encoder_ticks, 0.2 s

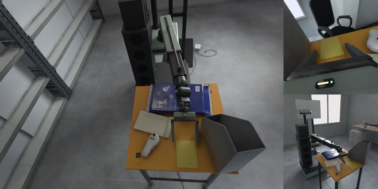R joints 83 178 -19 -24 -160, 138 -929 33, -1 -93 -38, -100 1 0, 110. Torso joints 350. Camera 70 -1276 900, -17 59 -79, 99 8 -15
2987,178,1834,1780,230,110,350

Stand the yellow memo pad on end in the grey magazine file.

2986,178,1841,1773,227,110,350
